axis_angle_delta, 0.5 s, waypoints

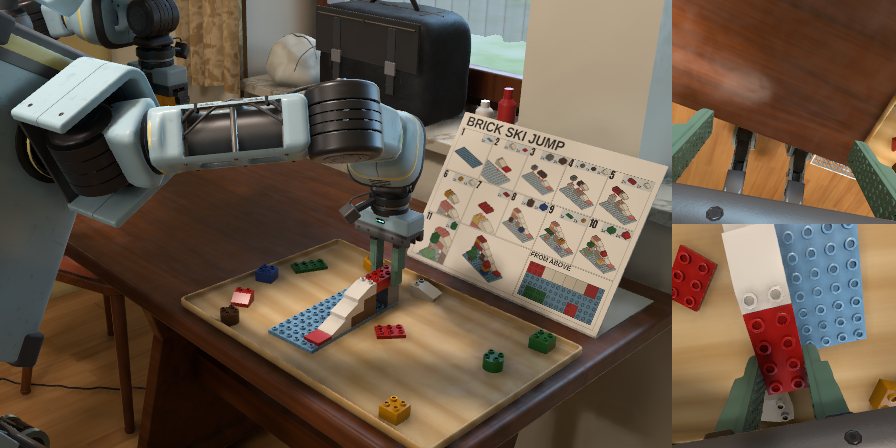R 500 -441 63, 0 0 -100, 7 100 0, 31. L 431 31 245, 0 0 -100, 0 -100 0, 110. Base. Camera -591 -1144 711, 74 55 -39, 60 -80 2

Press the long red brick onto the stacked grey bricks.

right rotation: 0.04 -0.92 -0.39 0.1; gripper: 4.2
left position: 0.0 0.0 0.0
base: 0.0 0.0 0.0
